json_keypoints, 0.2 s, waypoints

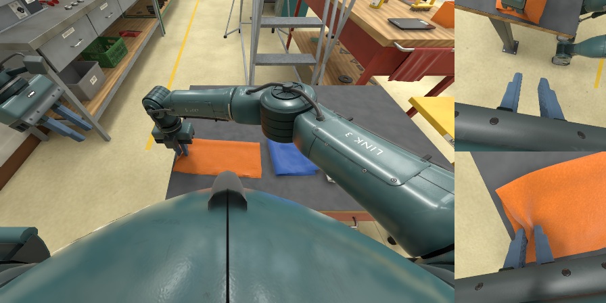R 440 154 822, -1 -6 -100, -7 -100 6, 14. L 383 358 990, 0 -42 -91, -100 -1 0, 26. Base. Head 0 54. Camera 102 0 1299, 58 0 -81, 0 -100 0
{"right": {"points": [441.7, 161.8, 942.1, 441.3, 171.2, 821.2, 438.9, 137.5, 823.4]}, "left": {"points": [382.5, 407.9, 1098.8, 360.1, 357.5, 989.8, 405.7, 357.8, 989.9]}, "base": [0.0, 0.0, 0.000], "head": [0.001, 0.950]}

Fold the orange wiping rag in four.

{"right": {"points": [441.6, 166.5, 941.1, 441.6, 178.2, 820.0, 438.7, 138.8, 822.7]}, "left": {"points": [382.6, 407.7, 1098.9, 360.2, 357.3, 989.9, 405.8, 357.6, 990.0]}, "base": [0.0, -0.2, 0.000]}
